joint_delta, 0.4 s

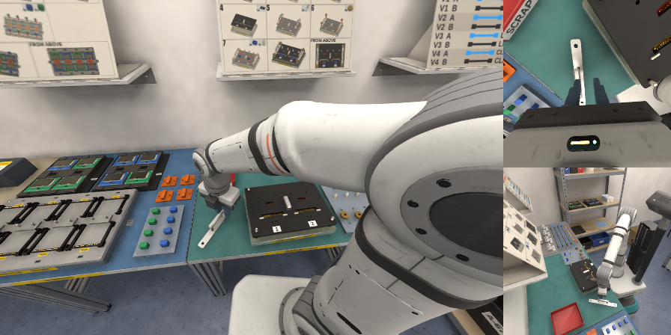R joints -48 -1 126 0 54 71, 301 264 74, 1 0 -100, -40 -92 0, 24. Torso joints 312. Base. Camera 6 155 549, 73 4 -68, 6 -100 0

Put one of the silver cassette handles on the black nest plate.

R469531485508485545500
